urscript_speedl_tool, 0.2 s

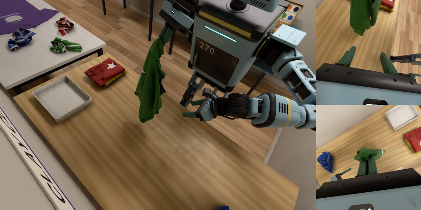R 40 328 538, -43 87 -25, -51 -1 86, 4. L 195 568 445, -57 70 42, 58 -2 82, 69. Base. Camera 844, 8 78 62, 100 -10 0

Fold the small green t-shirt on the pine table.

speedl(in_tool([-0.002, -0.001, 0.001, -0.19, -0.03, 0.32]), a=5) # right
rq_move(253) # right
speedl(in_tool([0.021, -0.005, 0.100, -0.07, 0.08, 0.09]), a=5) # left
rq_move(105) # left
set_base([0.000, 0.000, 0.00])
